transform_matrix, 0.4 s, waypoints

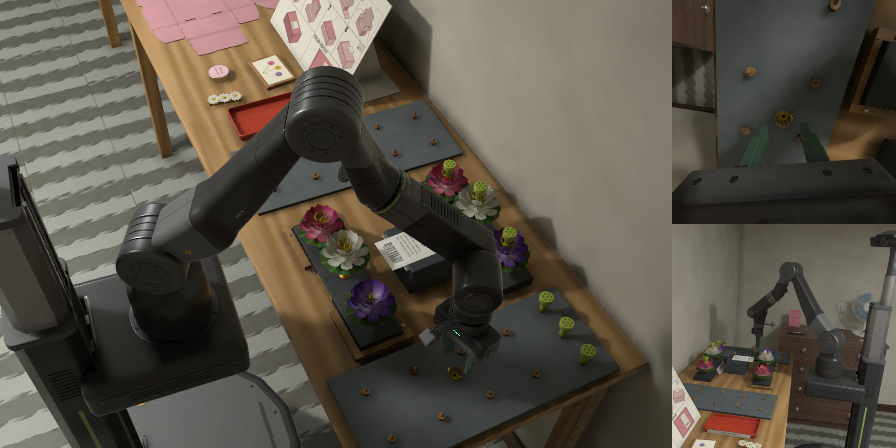R 516 -283 875, 0 0 -100, -34 94 0, 41. Base. Camera 65 -868 2060, 23 61 -76, 94 -34 0
matrix: -0.941 -0.338 0.000 0.516 -0.338 0.941 0.002 -0.283 -0.001 0.002 -1.000 0.875; gripper: 0.041
base: 0.000 0.000 0.000

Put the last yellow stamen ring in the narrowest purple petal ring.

matrix: -0.941 -0.338 0.000 0.515 -0.338 0.941 0.003 -0.284 -0.001 0.002 -1.000 0.838
